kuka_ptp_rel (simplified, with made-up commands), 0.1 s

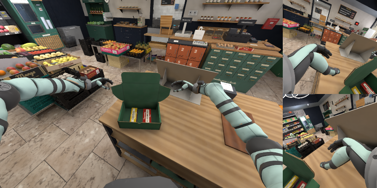R joints 35 50 -13 82 113 -54 41, 596 -250 1033, 6 90 -43, 100 -7 0, 47, tips 13 10 105, 18 69 106, 3 70 105. L joints 94 52 -123 58 29 52 123, 644 173 1035, -15 -89 -42, -99 16 0, 48, tips 13 -9 105, 18 -70 105, 4 -69 105. Torso joints 283. Base. Camera 125 -6 1418, 74 -5 -67, -6 -100 0

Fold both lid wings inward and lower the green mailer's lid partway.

R: PTP_REL {A1 1.62, A2 -1.15, A3 -1.08, A4 -0.96, A5 0.35, A6 -0.97, A7 -0.29}
R: GRIP(47.7)
L: PTP_REL {A1 0.12, A2 -1.13, A3 0.20, A4 -0.24, A5 -0.45, A6 0.28, A7 0.07}
L: GRIP(48.2)
